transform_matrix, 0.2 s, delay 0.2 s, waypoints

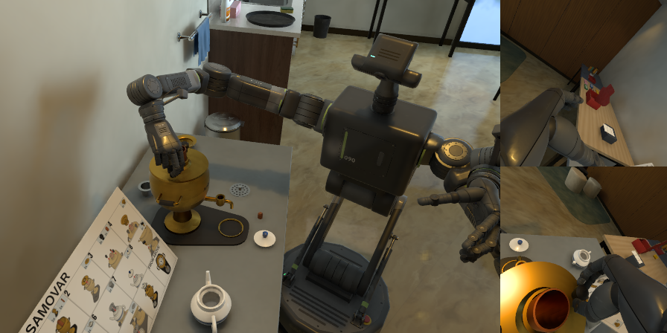R 497 -422 285, 0 1 -100, 36 93 1, 22, tips 16 28 124, 23 65 125, 6 66 125, -10 40 65, -21 39 59. L 492 241 465, 73 -64 -24, -66 -75 -1, 96, tips 15 12 123, 21 -106 124, 4 -106 125, -13 -107 122, -28 -104 102. Base. Camera 1093 185 921, -69 -41 -60, -55 83 6
right matrix: -0.934 0.358 0.001 0.497 0.358 0.934 0.007 -0.422 0.002 0.006 -1.000 0.285; gripper: 0.022; thumb: 0.016 0.028 0.124; index: 0.023 0.065 0.125; middle: 0.006 0.066 0.125; ring: -0.010 0.040 0.065; little: -0.021 0.039 0.059
left matrix: 0.176 -0.657 0.733 0.492 -0.161 -0.754 -0.637 0.241 0.971 -0.006 -0.238 0.465; gripper: 0.096; thumb: 0.015 0.012 0.123; index: 0.021 -0.106 0.124; middle: 0.004 -0.106 0.125; ring: -0.013 -0.107 0.122; little: -0.028 -0.104 0.102
base: 0.000 0.000 0.000

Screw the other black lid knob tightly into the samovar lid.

right matrix: -0.781 0.624 -0.001 0.497 0.624 0.781 -0.002 -0.423 0.000 -0.002 -1.000 0.285; gripper: 0.006; thumb: 0.017 0.047 0.117; index: 0.022 0.056 0.123; middle: 0.006 0.055 0.121; ring: -0.010 0.040 0.060; little: -0.020 0.040 0.054
left matrix: 0.178 -0.654 0.735 0.491 -0.158 -0.757 -0.634 0.242 0.971 -0.003 -0.239 0.465
